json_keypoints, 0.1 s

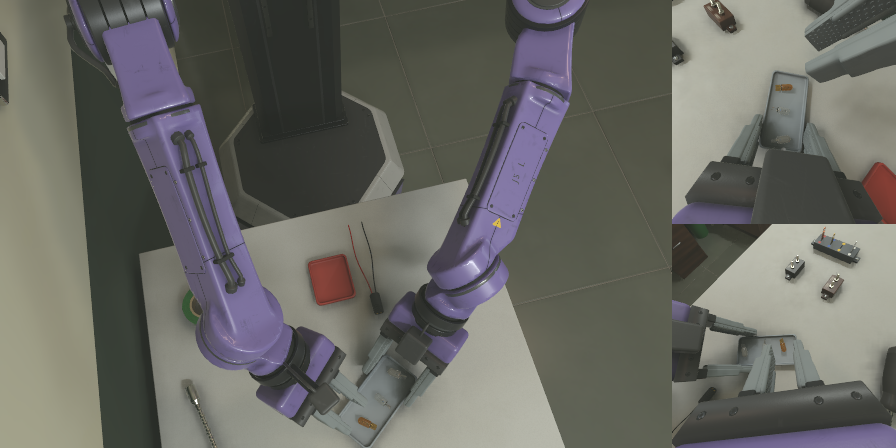R 738 -75 82, 46 44 -78, 71 -71 2, 28. L 707 -2 20, 39 -50 -77, -79 -62 0, 60. Camera 802 -86 845, -38 7 -92, 24 97 -2
{"right": {"points": [683.4, -127.3, 174.8, 721.4, -58.1, 81.2, 755.3, -92.0, 82.2]}, "left": {"points": [660.1, 57.5, 112.3, 676.0, -27.0, 19.6, 738.7, 22.1, 19.8]}}

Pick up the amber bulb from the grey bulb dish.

{"right": {"points": [686.5, -119.6, 142.5, 731.8, -45.0, 56.7, 764.5, -80.1, 56.9]}, "left": {"points": [664.7, 61.5, 112.1, 677.6, -23.1, 19.4, 740.8, 22.0, 19.6]}}
